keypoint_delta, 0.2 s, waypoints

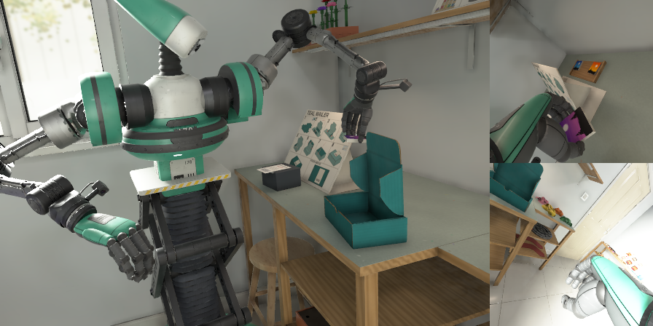R -231 331 605, 29 95 -10, 90 -31 -31, 20, tips 15 29 124, 21 64 125, 4 64 125, -13 65 122, -27 67 110. L 343 207 1113, -17 99 3, -13 1 -99, 51, tips 15 -14 124, 21 -80 125, 4 -80 125, -12 -80 122, -28 -78 109. Base. Camera 422, -2 23 97, 100 9 0

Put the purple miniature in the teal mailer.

R500500500496502501504499498t500500500i500499500m500500500r500500500l500500500 L447486467480495519493498487t500483498i500510499m500504499r500502500l500500500 B500500500
